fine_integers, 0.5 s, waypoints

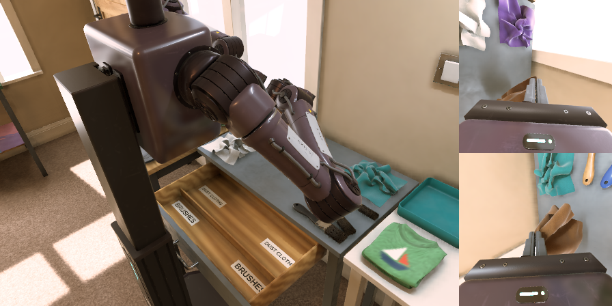R 494 -84 1045, 73 0 -69, -69 0 -73, 2. L 493 124 1049, 73 0 -68, 68 0 73, 2. Base. Camera -241 -683 1613, 45 67 -59, 78 -61 -10
49351,-8371,104503,-17429,17430,-7531,185,49344,12365,104890,17375,17364,7595,175,0,0,0

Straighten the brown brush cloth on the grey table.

52033,-8418,106820,-16783,16815,-8253,332,51986,12452,106754,16805,16808,8189,280,7,-4,0
